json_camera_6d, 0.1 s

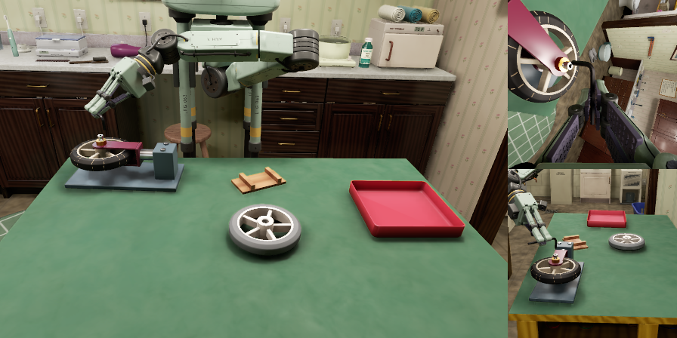R -386 -146 891, -64 72 -28, -30 -56 -77, 5. Base. Camera 486, 4 -88 -48
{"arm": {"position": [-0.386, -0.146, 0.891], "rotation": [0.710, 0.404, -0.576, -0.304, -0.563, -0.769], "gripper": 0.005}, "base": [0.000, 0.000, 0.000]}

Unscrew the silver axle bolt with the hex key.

{"arm": {"position": [-0.343, -0.145, 0.884], "rotation": [0.723, 0.517, -0.458, -0.266, -0.404, -0.876], "gripper": 0.000}, "base": [0.000, 0.000, 0.000]}
